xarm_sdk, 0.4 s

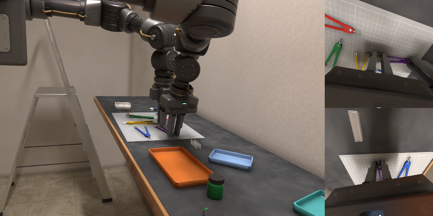R 532 -142 17, 0 18 -98, -100 0 0, 15. L 548 -38 26, 0 0 -100, -15 -99 0, 14. Base. Camera 105 -786 257, 50 84 -21, 87 -50 6
right.set_servo_cartesian([532.1, -142.3, 16.7, -179.8, 10.6, -89.7])
right.set_gripper_position(115)
left.set_servo_cartesian([548.3, -37.9, 25.5, 179.8, -0.2, -8.6])
left.set_gripper_position(107)
base.move(0.0, 0.0, 0.0)

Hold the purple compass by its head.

right.set_servo_cartesian([532.0, -142.3, 16.5, -179.8, 10.6, -89.7])
right.set_gripper_position(64)
left.set_servo_cartesian([546.3, -36.7, 25.7, 179.9, 0.1, 49.5])
